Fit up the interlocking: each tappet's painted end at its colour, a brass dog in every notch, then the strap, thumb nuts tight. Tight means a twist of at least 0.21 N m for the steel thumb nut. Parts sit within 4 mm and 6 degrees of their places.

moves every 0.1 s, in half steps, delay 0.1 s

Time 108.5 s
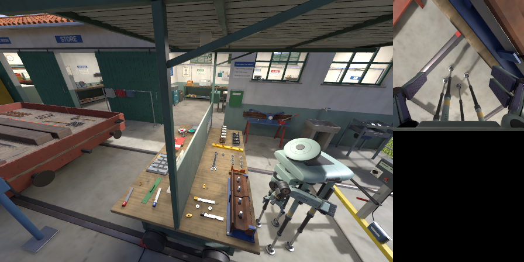C526 R657747415493600501447495584120e744721402

hold
R500494500
R500480500e500482500
R500466500e500466500
R500458500e500458500
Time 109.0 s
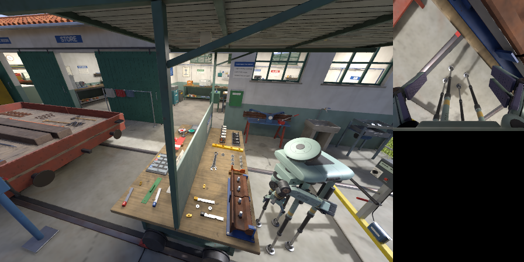C526 R657742415493600501447495584120e744717402

R500464500e502462500
R500476500e502472500
hold
hold
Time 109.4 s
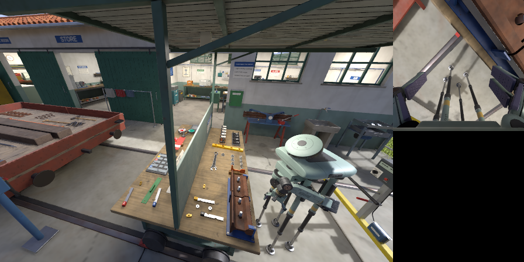C526 R657737415493600501447495584120e744711402

hold
R500498500
hold
R490494498502498504500
R466482498509492516500
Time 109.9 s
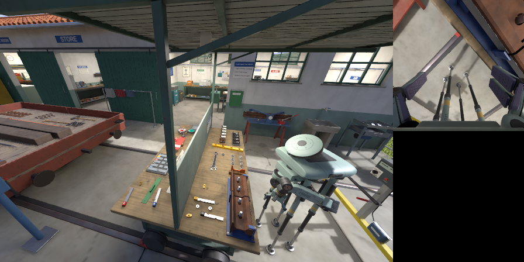C526 R657737415492600501446495584120e744711402

R438464495515484527500e485508489
R411444490522476539500e479508487
R397428487528472547500e473514483
R395418483534472548500e471518481
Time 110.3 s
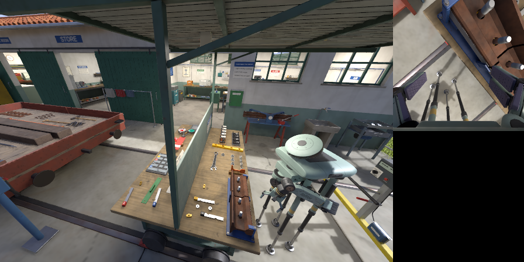C526 R642727413469594512439471574120e739713399

R399408477536472548500e469522479
R405398472538472548500e465522480
R412392468540474548500e467522482
R420388464542476546500e467520484
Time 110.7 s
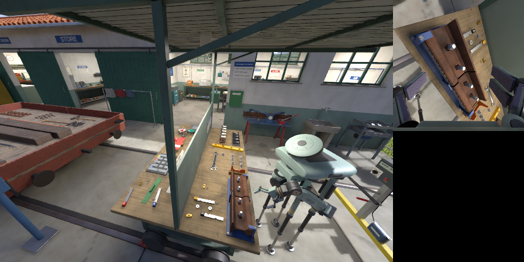C526 R620706408435572526444432547120e731717394

R430390459544478544500e467518486
R438386455546480542500e463520486
R444380449546482544500e461520486
R449378442546484544500e455518486
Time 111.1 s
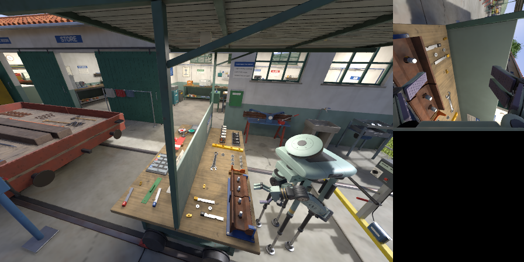C526 R606682399414539533464408513120e723720391

R453372436550486546500e449518486
R459378436550488544500e445516489
R467382437548492542500e448514492
R473380437546494544500e438508493
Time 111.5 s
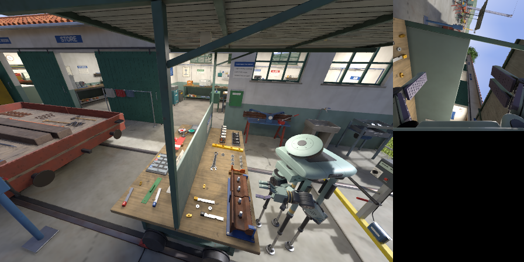C526 R596655385405498531494403476120e710722389

R475376439546496546500e432510497
R475374445546498548500e422506502
R476366453546500552500e404502506
R477366471542504552500e395498517
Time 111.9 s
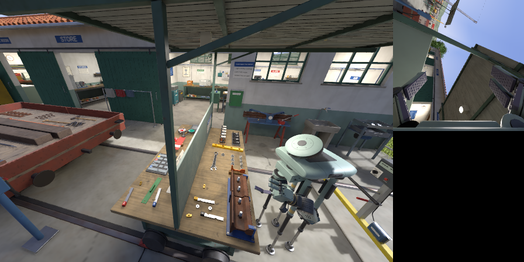C526 R591628373412457522525420445120e693722389

R477366487541506554500e385488527
R478362507541508554500e368482544
R481364525540510552500
R484372539542512550500
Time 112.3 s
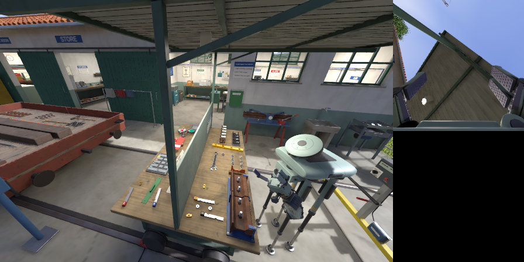C526 R586598372437423509545454423120e665717399

R488382545546514548500
R490398545550518542500
R493428532554522534500
R497456512555526527500
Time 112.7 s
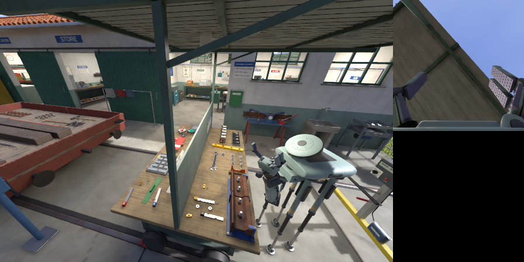C526 R583575380464408486542498409120e641707422

R500482498555530523500
R504502490555534521500e450484592
R511518483555534519500e456490588
R515530479553534520500
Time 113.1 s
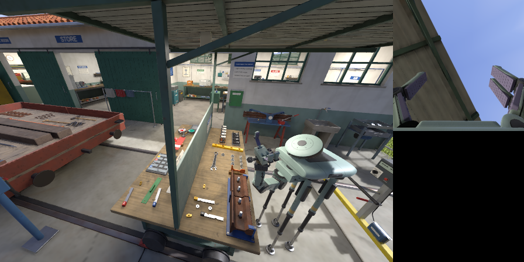C526 R583572379471415457517540410120e630703441

R519542479555534521500
R521556477555530519500
R521570477557530519500
R519582477557530521500
